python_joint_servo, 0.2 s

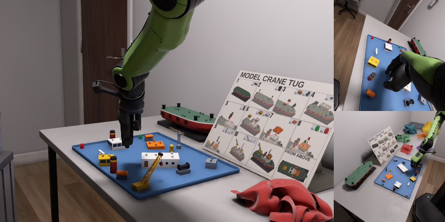R joints -56 52 120 -30 51, 218 -333 97, -4 -2 -100, 100 3 -4, 20, tips 15 29 124, 24 64 125, 6 64 125, -10 41 66. Torso joints 870. Base. Camera -745 -390 397, 97 -5 -22, -5 -100 2
arm.servo_j([-0.969, 0.915, 2.091, -0.517, 0.885])
arm.gripper.move(0.020)
arm.move_thumb(0.015, 0.029, 0.124)
arm.move_index(0.024, 0.064, 0.125)
arm.move_middle(0.006, 0.064, 0.125)
arm.move_ring(-0.010, 0.041, 0.066)
torso.move(0.870)
base.move(0.000, 0.000, 0.000)

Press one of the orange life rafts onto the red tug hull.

arm.servo_j([-1.017, 0.858, 2.079, -0.477, 0.864])
arm.gripper.move(0.019)
arm.move_thumb(0.015, 0.030, 0.124)
arm.move_index(0.023, 0.063, 0.125)
